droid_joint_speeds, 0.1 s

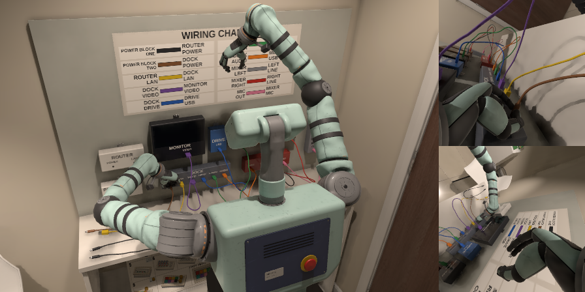R joints 141 42 -63 48 143 -121 2, 523 -82 621, 45 -30 -84, 28 94 -18, 31, tips 13 17 105, 17 61 105, 4 61 105. L joints 69 51 -53 76 114 -63 -51, 625 156 96, 37 0 -93, 0 100 0, 0, tips 18 -30 91, 15 -48 91, 5 -38 52. Torso joints 206. Base. Camera -510 346 921, 82 -30 -48, -34 -94 1

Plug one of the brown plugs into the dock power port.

[0.00, 0.01, 0.00, 0.01, 0.00, 0.00, 0.01, 0.62, 0.000, 0.000, 0.000, 0.000, 0.000, 0.000, 0.000, 0.000, 0.000, 0.02, -0.03, 0.00, -0.06, 0.01, -0.02, -0.03, 1.00, 0.000, 0.000, 0.000, 0.000, 0.000, 0.000, 0.000, 0.000, 0.000, 0.000, 0.000, 0.000, 0.00]
